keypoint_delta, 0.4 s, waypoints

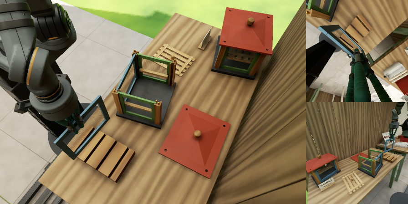R -250 637 290, 1 100 0, 83 -1 -56, 13. Base. Camera 1680, -1 86 51, 100 1 0

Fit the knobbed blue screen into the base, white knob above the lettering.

R551414543515500499479501502 B500500500
